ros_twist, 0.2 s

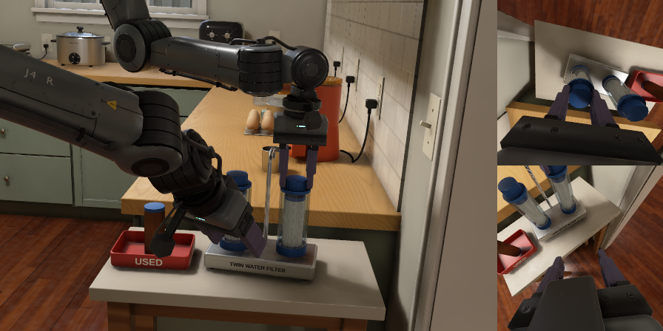R 406 -162 147, 34 58 -74, 86 -50 0, 66. L 500 47 181, 0 0 -100, -100 0 0, 39. Base. Camera 453 -942 497, -4 96 -28, 100 6 4

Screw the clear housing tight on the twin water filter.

right_twist: {linear: {x: 0.000, y: 0.000, z: 0.000}, angular: {x: 0.00, y: 0.00, z: 0.00}}
right_gripper: {position: 0.066}
left_twist: {linear: {x: 0.003, y: 0.003, z: 0.000}, angular: {x: -0.01, y: 0.00, z: -1.94}}
left_gripper: {position: 0.031}
cmd_vel: {linear: {x: 0.000, y: 0.000}, angular: {z: 0.00}}
